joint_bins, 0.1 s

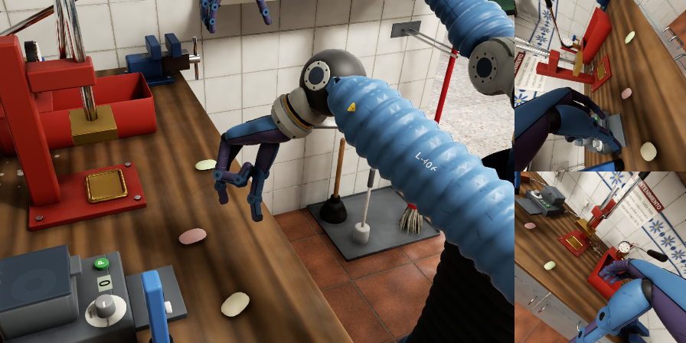R joints 12 115 15 113 -78 63 -149, 609 -513 273, 0 0 -100, 100 0 0, 116, tips 15 -27 139, 23 111 142, 6 111 142, -11 111 137. L joints 102 28 -75 103 65 -74 10, 782 -24 154, 34 22 -91, -53 85 1, 31, tips 15 -8 144, 15 -72 142, 6 -35 80, -9 -31 70. Torso joints 227. Camera 969 517 602, -30 -77 -56, -93 36 1

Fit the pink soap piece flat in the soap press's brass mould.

127 128 128 128 127 127 128 255 128 128 128 128 128 128 128 128 128 128 128 128 125 126 126 127 127 135 116 67 128 128 128 128 126 128 128 129 130 128 128 129 130
